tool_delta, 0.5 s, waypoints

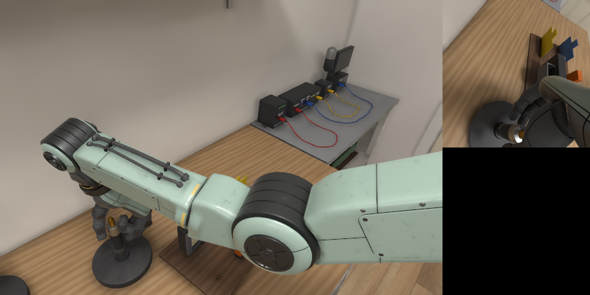R -221 529 396, -34 92 -19, 80 39 46, 39, tips 19 26 149, 31 83 150, 8 84 150, -13 49 72. Base. Camera 641, 2 59 81, 100 -3 0

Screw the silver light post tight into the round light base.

R502499502500465418498t500502499i500501500m500501500r500499507 B500500500
